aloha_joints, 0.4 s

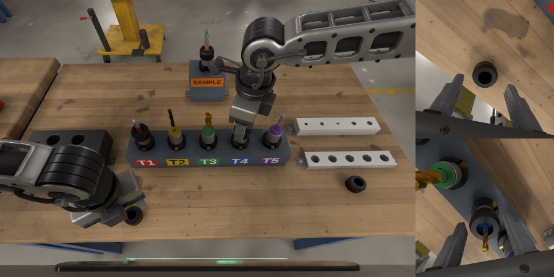R joints 91 30 -106 108 -94 75 -168, 393 -84 128, 0 0 -100, 92 -40 0, 52. L joints 65 56 -107 142 -128 80 -58, 217 177 58, -1 0 -100, 50 -87 0, 59. Torso joints 479. Base. Head 0 57. Camera 110 0 518, 54 0 -84, 0 -100 0
[1.140, 0.979, -1.869, 2.484, -2.242, 1.388, -1.014, 0.54, 1.595, 0.516, -1.854, 1.882, -1.635, 1.304, -2.928, 0.47, 0.479, 0.000, 0.000, 0.000, -0.002, 0.999]

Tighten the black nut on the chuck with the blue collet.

[1.140, 0.979, -1.869, 2.484, -2.242, 1.388, -1.015, 0.54, 1.595, 0.515, -1.854, 1.881, -1.635, 1.304, -2.920, 0.11, 0.479, 0.000, 0.000, 0.000, -0.001, 0.997]
